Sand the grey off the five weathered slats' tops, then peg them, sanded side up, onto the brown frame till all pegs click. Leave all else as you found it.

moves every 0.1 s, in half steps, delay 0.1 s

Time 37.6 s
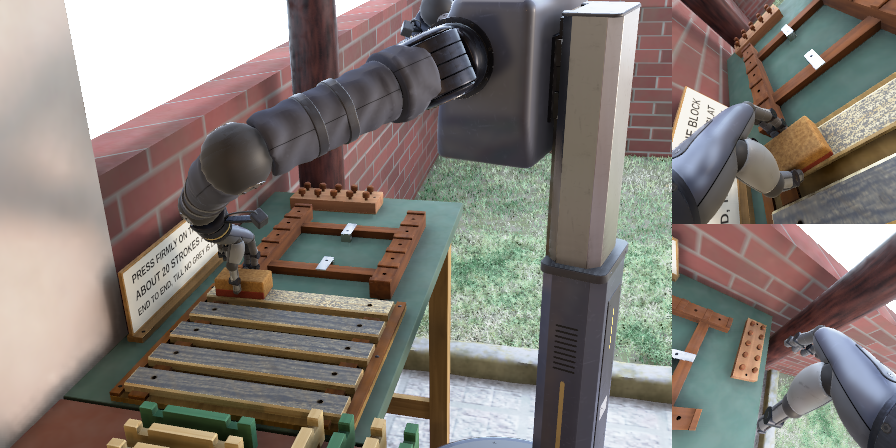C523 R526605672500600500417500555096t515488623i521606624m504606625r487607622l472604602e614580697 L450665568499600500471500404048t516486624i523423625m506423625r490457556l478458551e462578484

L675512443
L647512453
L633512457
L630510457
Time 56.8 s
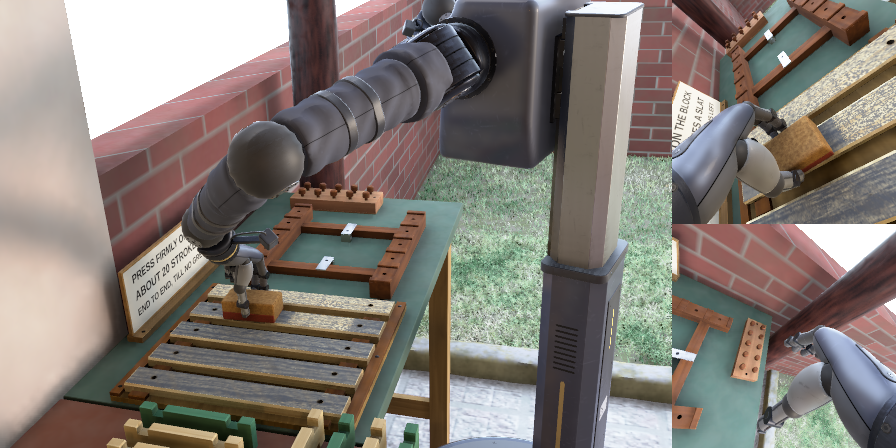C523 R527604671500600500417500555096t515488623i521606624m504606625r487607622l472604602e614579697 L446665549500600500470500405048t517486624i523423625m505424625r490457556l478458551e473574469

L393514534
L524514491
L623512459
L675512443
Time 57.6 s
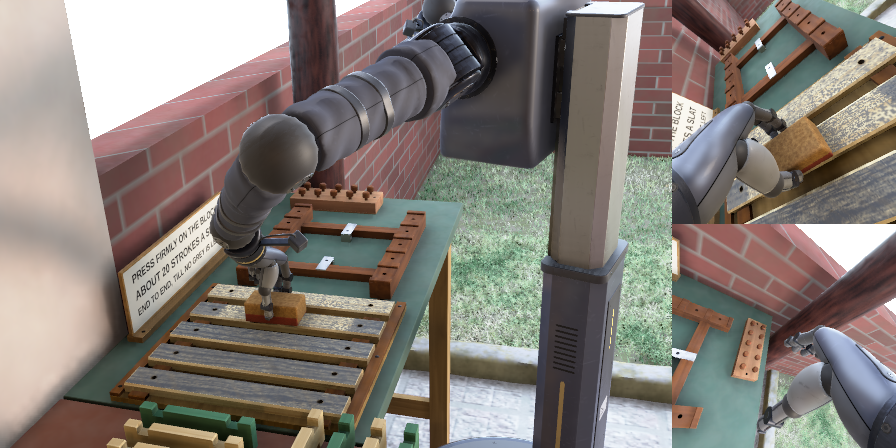C523 R527604671500600500417500555096t515488623i521606624m504606625r487607622l472604602e614579697 L463665544499600500471500404048t516486624i523423625m505423625r490457556l478458551e477570464

hold
L594512471
L678512446
L661510450t504455485
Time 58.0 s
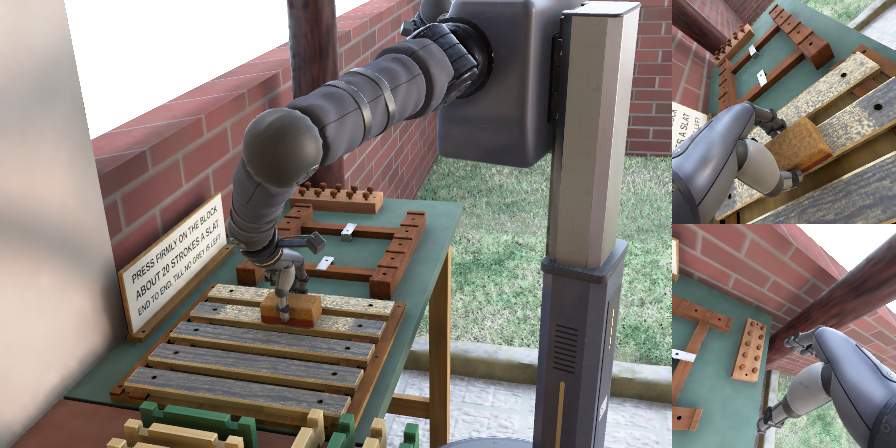C523 R526605672500600500417500555096t515488623i521606624m504606625r487607622l472604602e615579697 L476665540499600500470500404048t515486624i523423625m505423625r490457556l478458551e480568461

L601510469
L569510478
L562510480
L565510477
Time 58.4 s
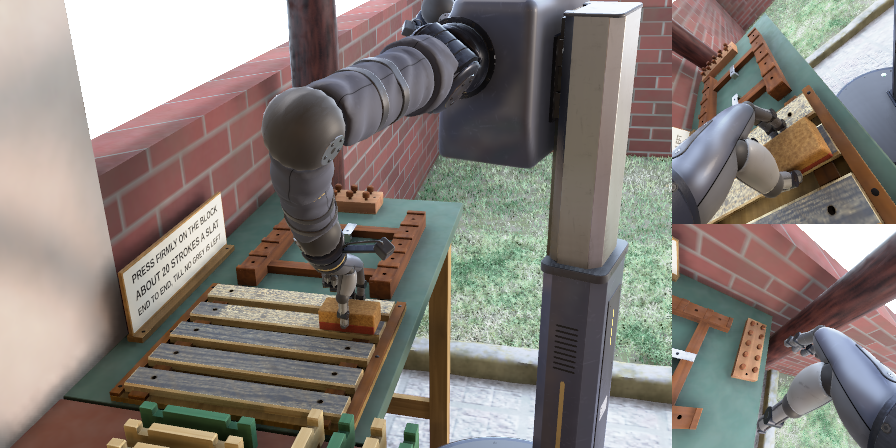C523 R526605672500600500417500555096t515488623i521606624m504606625r487607622l472604602e614579697 L498665534499600500470500404048t514486624i523423625m505423625r490457556l478458551e486561456

L568510477
Re500498500 L557510481e511508494
L507510495
L457510510
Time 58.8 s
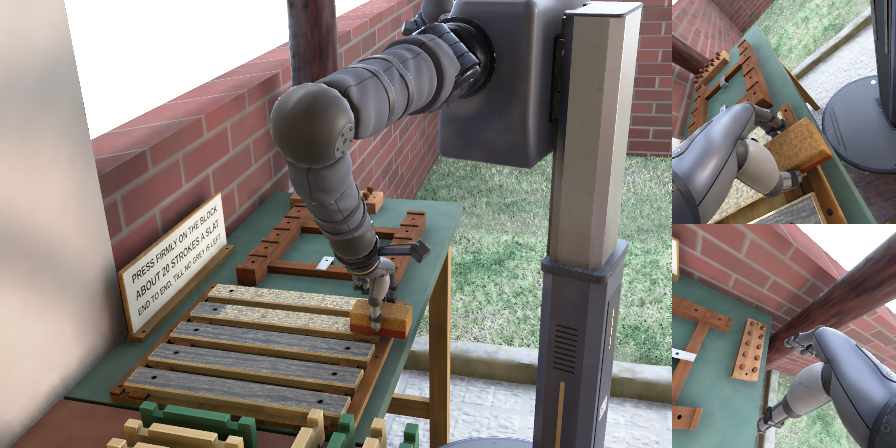C523 R527605671500600500417500555096t515488623i521606624m504606625r487607622l472604602e614579697 L510665530499600500470500404048t514486624i523423625m505423625r490457556l478458551e489559455

L436510516
L430510519
L430510519
L405512526
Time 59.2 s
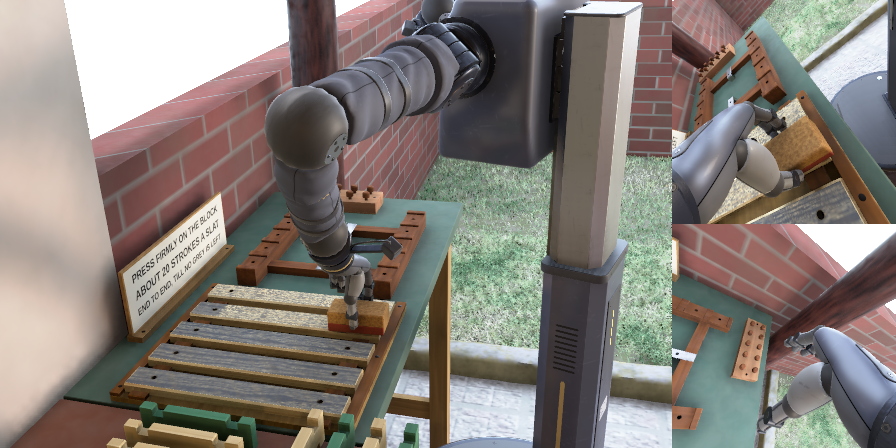C523 R527605672500600500417500555096t515488623i521606624m504606625r487607622l472604602e614579697 L498665534500600500470500404048t517486624i523423625m505423625r490457556l478458551e487560456

L362512539
L335512549
L314514558
L297514562
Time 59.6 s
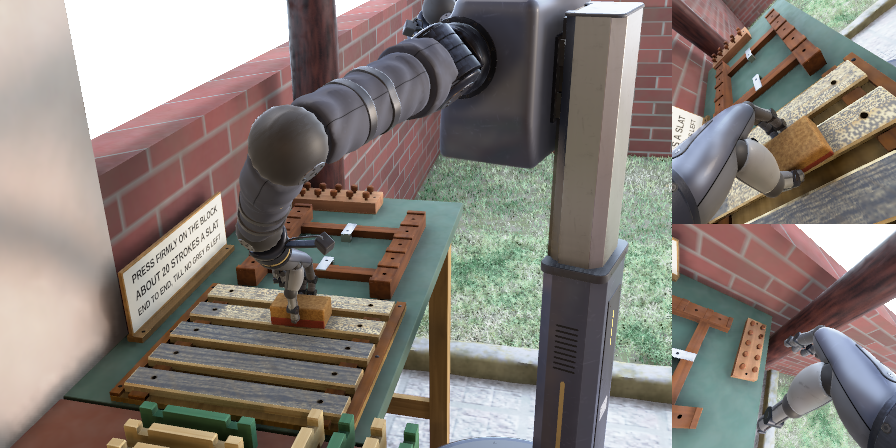C523 R527605671500600500417500555096t515488623i521606624m504606625r487607622l472604602e615579697 L469665542500600500470500405048t517486624i523423625m505424625r490457556l478458551e481567461

L297514562e425562594
L312516556
L378514536
L511514496
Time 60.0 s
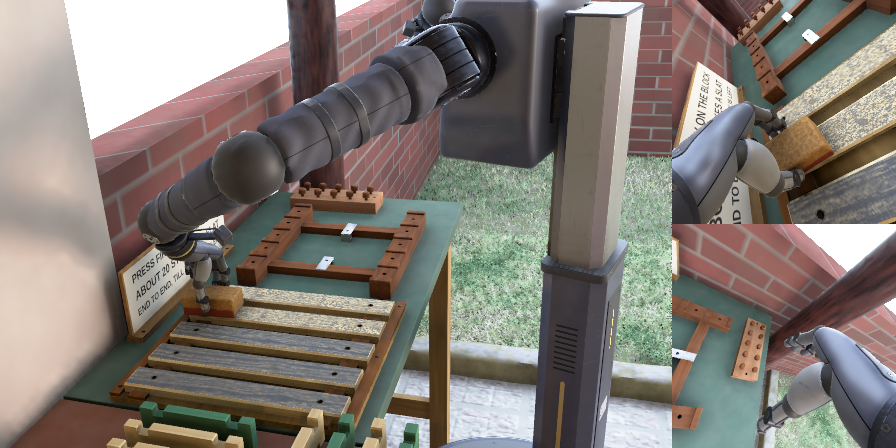C523 R527605671500600500417500555096t515488623i521606624m504606625r487607622l472604602e615579697 L429665555500600500470500404048t518486624i523423625m505424625r490457556l478458551e466579479

L621514462
L686514439
L705512432
L694512439
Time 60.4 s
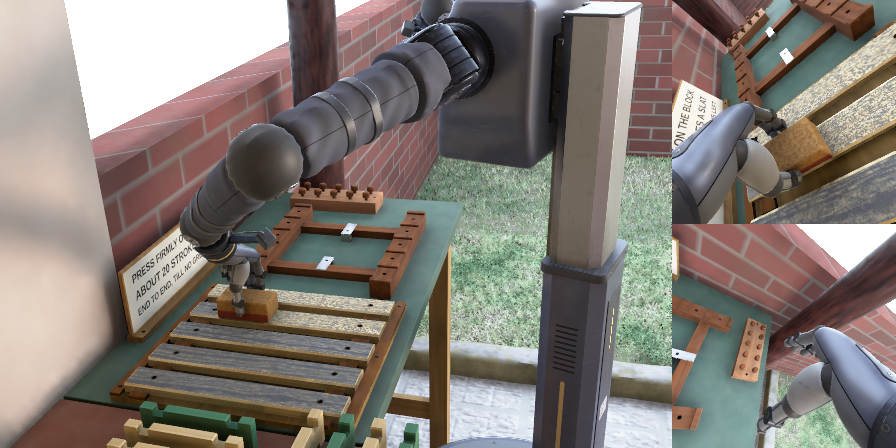C523 R527605671500600500417500555096t515488623i521606624m504606625r487607622l472604602e614579697 L456665546499600500471500404048t514486624i523423625m505423625r490457556l478458551e473574469

L676512447
L661512452
L626510462
L589510471
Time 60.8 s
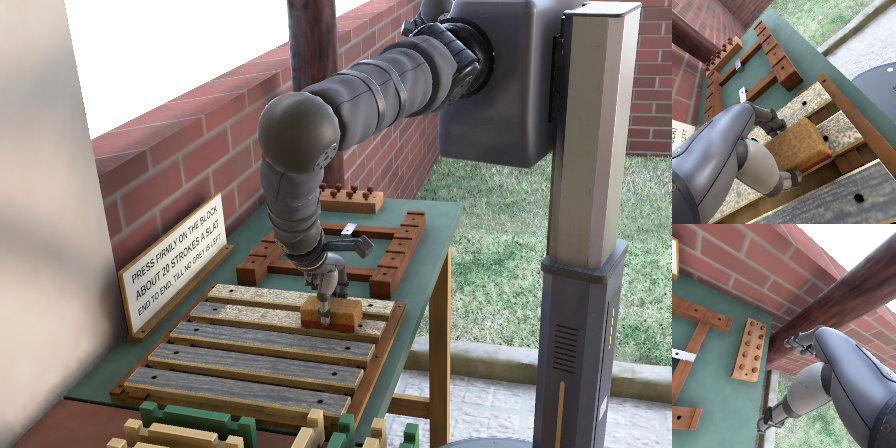C523 R526605672500600500417500555096t515488623i521606624m504606625r487607622l472604602e614579697 L492665536499600500470500404048t514486624i523423625m505423625r490457556l478458551e485562457

L571510477
L567510479
Re498500499 L564510479e514506491
L526510491
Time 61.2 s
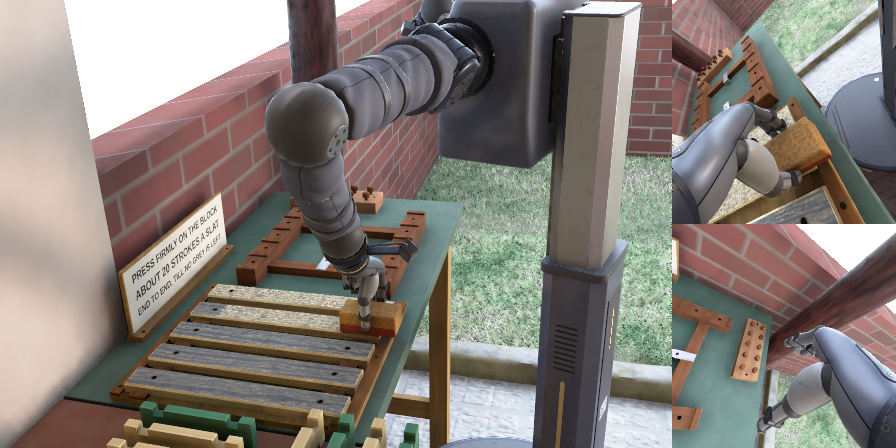C523 R526605672500600500417500555096t515488623i521606624m504606625r487607622l472604602e614579697 L507665531499600500470500405048t514486624i523423625m505423625r490457556l478458551e488559455

L478510504
L446510514
L430510519
L426510520
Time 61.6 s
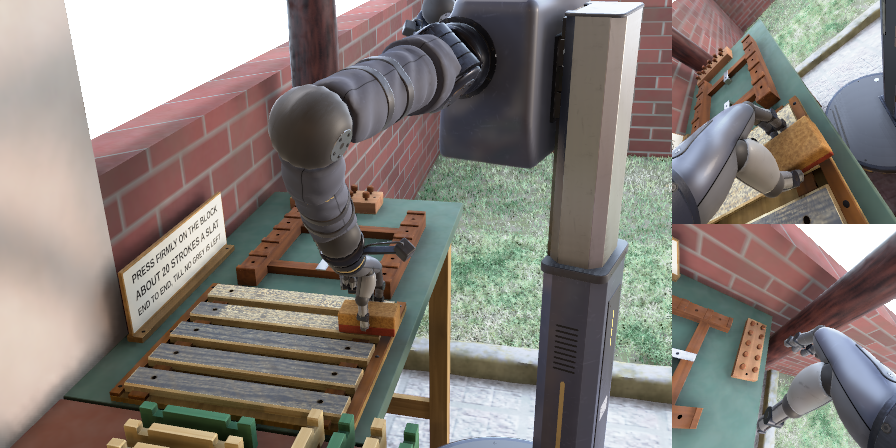C523 R527605671500600500417500555096t515488623i521606624m504606625r487607622l472604602e614579697 L503665532500600500471500404048t517486624i523423625m505423625r490457556l478458551e488560455

L408512526t502455485
L371512536
L340512546
L318514556
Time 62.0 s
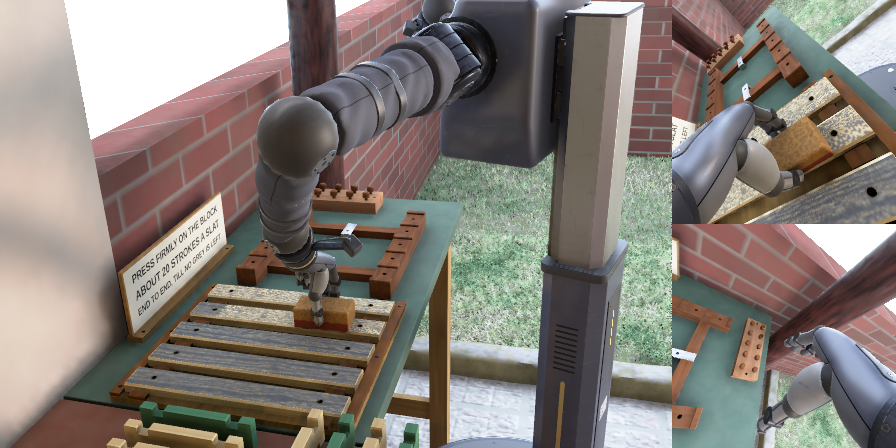C523 R527604671500600500417500555096t515488623i521606624m504606625r487607622l472604602e614579697 L480665539500600500470500404048t517486624i523423625m505424625r490457556l478458551e484564458

L300514561
L294514562
L310514557
L358514543
